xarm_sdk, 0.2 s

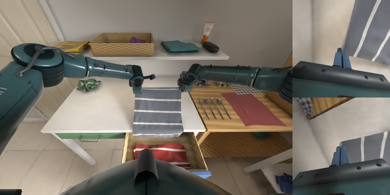R 655 -226 986, 54 -1 -84, -84 -1 -54, 2. L 643 50 987, 55 1 -83, -83 -2 -55, 2. Base. Head 0 43. Camera 112 0 1403, 73 0 -68, 0 -100 0
right.set_servo_cartesian([654.5, -226.4, 986.5, -147.2, -0.5, -89.9])
right.set_gripper_position(15)
left.set_servo_cartesian([643.0, 50.0, 987.4, -146.5, 0.0, -88.7])
left.set_gripper_position(15)
base.move(0.0, 0.0, 0.0)
head.move(0.0, 43.0)

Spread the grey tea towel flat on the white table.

right.set_servo_cartesian([674.2, -227.4, 969.3, -145.2, -0.5, -89.9])
right.set_gripper_position(0)
left.set_servo_cartesian([662.6, 51.0, 972.2, -144.5, 0.0, -88.7])
left.set_gripper_position(0)
base.move(0.2, 0.0, 0.0)
head.move(0.1, 42.8)
